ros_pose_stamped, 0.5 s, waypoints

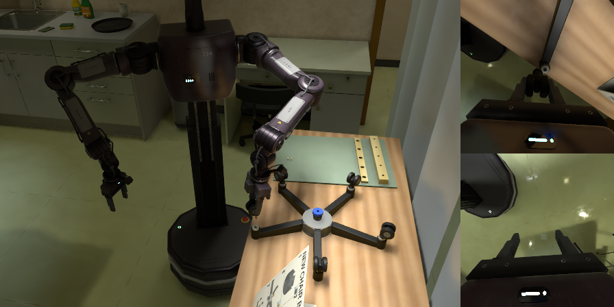R 286 -382 2, 0 0 -100, 86 -50 0, 75. L 539 142 127, 4 -15 -99, 98 21 1, 41. Base. Camera 1616 -29 1127, -81 7 -58, 12 99 -4
right_pose: {position: {x: 0.2864, y: -0.3819, z: 0.0016}, orientation: {x: 0.867, y: 0.498, z: -0.002, w: 0.000}}
right_gripper: {position: 0.0749}
left_pose: {position: {x: 0.5389, y: 0.1421, z: 0.1268}, orientation: {x: 0.627, y: 0.776, z: -0.046, w: 0.061}}
left_gripper: {position: 0.0408}
base: {forward: 0.0000, left: 0.0000, turn_left: 0.000}

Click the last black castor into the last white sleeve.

right_pose: {position: {x: 0.2865, y: -0.3823, z: 0.0012}, orientation: {x: 0.868, y: 0.497, z: 0.002, w: -0.002}}
left_pose: {position: {x: 0.5624, y: 0.1055, z: 0.1166}, orientation: {x: 0.684, y: 0.726, z: -0.049, w: 0.060}}
left_gripper: {position: 0.0014}
base: {forward: 0.0008, left: -0.0003, turn_left: 0.000}
